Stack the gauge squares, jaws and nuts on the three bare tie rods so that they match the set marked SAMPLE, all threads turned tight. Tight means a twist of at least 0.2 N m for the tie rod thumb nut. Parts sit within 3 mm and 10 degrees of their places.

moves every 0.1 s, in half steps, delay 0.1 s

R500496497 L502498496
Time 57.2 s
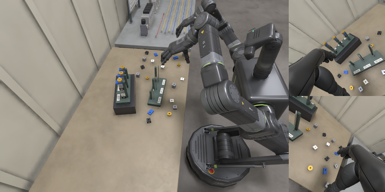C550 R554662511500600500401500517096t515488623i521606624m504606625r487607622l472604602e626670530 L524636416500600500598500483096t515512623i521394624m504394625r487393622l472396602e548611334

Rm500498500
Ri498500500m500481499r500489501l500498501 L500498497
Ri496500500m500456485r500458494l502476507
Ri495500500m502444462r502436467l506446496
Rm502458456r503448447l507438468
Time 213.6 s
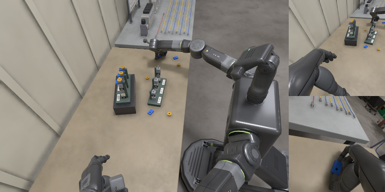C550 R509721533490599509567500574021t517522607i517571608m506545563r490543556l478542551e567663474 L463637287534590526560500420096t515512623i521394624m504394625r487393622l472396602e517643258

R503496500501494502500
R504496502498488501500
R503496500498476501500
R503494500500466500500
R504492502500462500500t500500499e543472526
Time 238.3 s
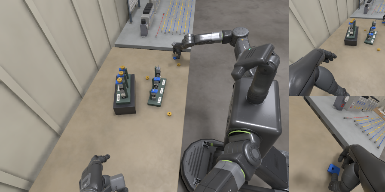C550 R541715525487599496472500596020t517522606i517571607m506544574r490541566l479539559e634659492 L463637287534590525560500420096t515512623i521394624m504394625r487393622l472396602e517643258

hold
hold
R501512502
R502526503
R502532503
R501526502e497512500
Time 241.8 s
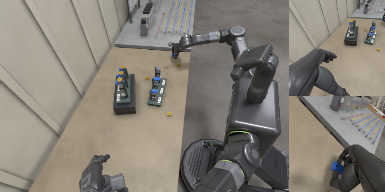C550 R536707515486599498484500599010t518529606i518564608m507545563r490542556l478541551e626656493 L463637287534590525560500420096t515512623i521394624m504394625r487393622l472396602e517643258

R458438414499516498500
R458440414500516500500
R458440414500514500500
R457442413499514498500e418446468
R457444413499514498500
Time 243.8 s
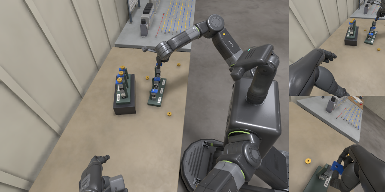C550 R505678457486599503519500598010t518529606i518564608m507545563r490542556l478541551e578623466 L463637287534590526560500420096t515512623i521394624m504394625r487393622l472396602e517643258

R503510500
R503502500
hold
hold
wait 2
R503498505
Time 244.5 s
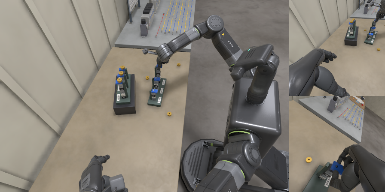C550 R505681457486599503518500598010t518529606i518564608m507545563r490542556l478541551e577624466 L463637287534590526560500420096t515512623i521394624m504394625r487393622l472396602e517643258

hold
hold
hold
R503506500
R503514500
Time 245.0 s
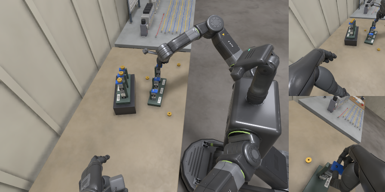C550 R505681457486599503518500598010t518529606i518564608m507545563r490542556l478541551e578624467 L463637287534590526560500420096t515512623i521394624m504394625r487393622l472396602e517643258

R504518502
R504516502
hold
hold
R504500502
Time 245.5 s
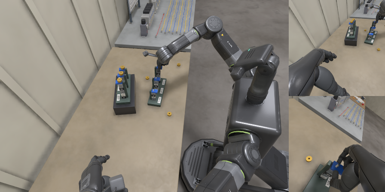C550 R505685457486599503518500598010t518529606i518564608m507545563r490542556l478541551e577626467 L463637287534590526560500420096t515512623i521394624m504394625r487393622l472396602e517643258

hold
Rt499504499i501495498
Rt500501499i501498499
R504498502t500499500i500501500
Rt500498500
R501496502t499497500i499502500
Rt499497500i499503500
R503492500t499494502i499506500m500500502r500499501l500499501
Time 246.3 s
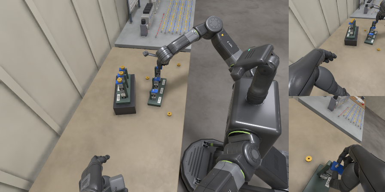C550 R506685457486599503518500598013t518527606i518565608m507545563r490542556l478541551e577626467 L463637287534590526560500420096t515512623i521394624m504394625r487393622l472396602e517643258

R503484500t499492500i499509500m500499505r500497503l500499504
R503476500m500498507r500499506l500499503
R503470500m500499507r500499505l501499506
R503468500m500500506
R503476500r500500502l501499504
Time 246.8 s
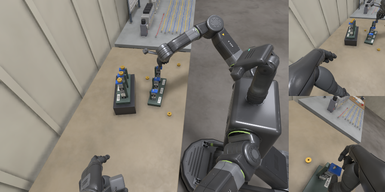C550 R506680457486599503518500598026t516518606i516575608m507543570r490540561l478540555e578624467 L463637287534590526560500420096t515512623i521394624m504394625r487393622l472396602e517643258

Rr500500502l500500502
Rm500500501
Rr500500502
hold
Rt500499504i500503505m499500505
Rt502492512i501513514m499505523
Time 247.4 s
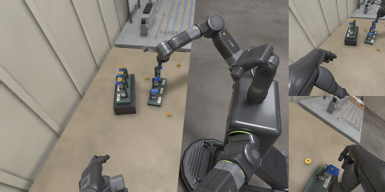C550 R506678457486599503518500598026t516518606i516575608m507544574r491540565l479539559e578623466 L463637287534590526560500420096t515512623i521394624m504394625r487393622l472396602e517643258

Rt500481517i503523516m498528544
Rt498474512i505524510m499552544r500500501
Rt498478505i505513503m498553527
Rt500489500i505504500m503535507
Rt500495499i503503499m502518500
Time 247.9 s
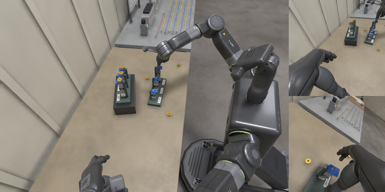C550 R506678457486599503518500598093t516490624i521603625m504595625r491540566l479539559e578623466 L463637287534590526560500420096t515512623i521394624m504394625r487393622l472396602e517643258

Rm502508500
Ri501503500
hold
hold
hold
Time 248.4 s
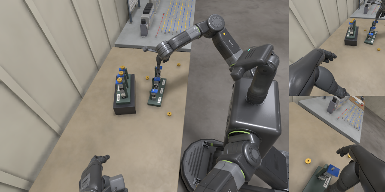C550 R506678457486599503518500598096t516488623i524606624m506606625r491540566l479539559e578623466 L463637287534590526560500420096t515512623i521394624m504394625r487393622l472396602e517643258

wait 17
R484492512499502498500t499506501i500496501m500498500
R461488525499504498500t499513502i500490501m500492500
R441492535499506496500t500517501i500486501m500488500
R433502540498510494500t500514500i500488500m500488500
R436524538498512494500t500511500i500489500m500488500
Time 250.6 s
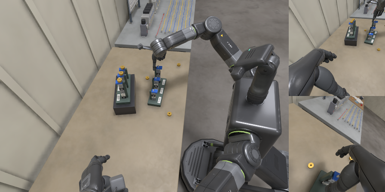C550 R498676462489599502520500598083t515499625i524596626m506599625r491540566l479539559e572625463 L463637287534590526560500420096t515512623i521394624m504394625r487393622l472396602e517643258

R447548533499512496500t500508500i500489500m500488500
R463566527501512494500t500510500i500488500m500488500
R478578518501512494500i500495500m500489500
R489584508498512494500t500504500i500495500m500495500
R495582503497512495500t500499500i500499500m501500500
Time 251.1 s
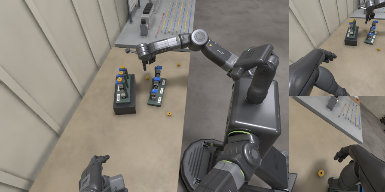C550 R485690470496600502532500595050t515515624i524579626m506581625r491540566l479539559e558637455 L463637287534590526560500420096t515512623i521394624m504394625r487393622l472396602e517643258

R500568503498510497500t500504500i500496500m500499500r499500499
R501548502499508496500t500501500i500499500m500498500r499500500
R503524500t500504500i500497500
Rt500499500i500501500
hold
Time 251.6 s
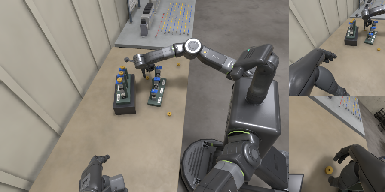C550 R484706470500600500539500592044t515518624i524576626m506577625r490540566l479539559e552648453 L463637287534590526560500420096t515512623i521394624m504394625r487393622l472396602e517643258

Ri500501500
R502500503t500502500i500496500m500497500
R503516505t500505500i500494500m500495500
R505536504i500494500m500495500
R505544504t500504500i500494500m500495500e494518499
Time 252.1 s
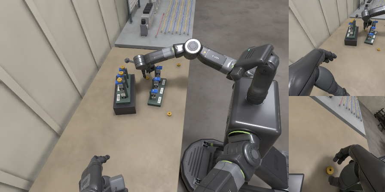C550 R484709470500600500539500592038t515520624i524572626m506574625r490540566l479539559e552648453 L463637287534590526560500420096t515512623i521394624m504394625r487393622l472396602e517643258

R504540502t500504500i500494500m500495500
R503522500t500504500i500494500m500495500
R503506500t500504500i500494500m500495500
Rt500504500i500494500m500495500
Rt500504500i500494500m500495500
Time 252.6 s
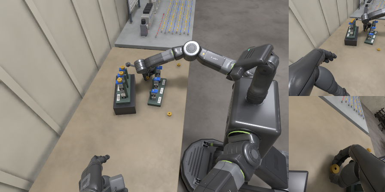C550 R484716471500600500539500592025t515525624i524564626m506566625r490540566l479539559e552651453 L463637287534590526560500420096t515512623i521394624m504394625r487393622l472396602e517643258

Rt500505500m500495500
Rt499500500i499499499m500495500
Rt500504499i499496499m500499499
R503496500t501510497i499494498m500497498r500501498l500500499
R503484500500494500500t501513497i499493498m500497498r500500497l501500497
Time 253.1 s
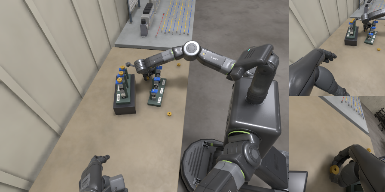C550 R484716471500600500539500592021t515526625i524561626m506562625r490540566l479539559e552651453 L463637287534590526560500420096t515512623i521394624m504394625r487393622l472396602e517643258

R504464502500486500500
R506438505498476501500i499493498m500495498r500500497
R507420507498468501500r500500497l501500498
R511412509500464500500l500500498
R515412511500462500500t502511497r500500497l500500498
